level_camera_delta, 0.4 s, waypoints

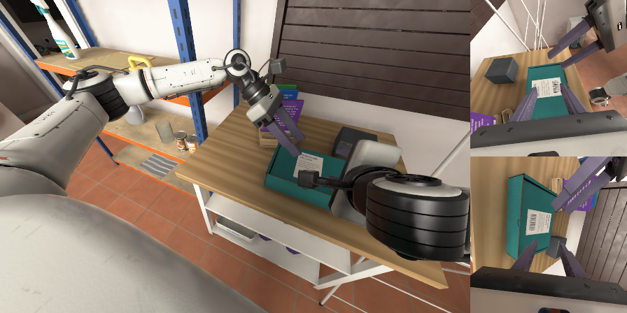R 252 297 257, 34 59 74, 24 -81 53, 58. L 176 297 339, 67 67 -31, -42 0 -91, 60. Base. Camera 450, 0 72 70, 100 0 0

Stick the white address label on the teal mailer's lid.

R530471490499500500502 L466471507500500500500 B500500500
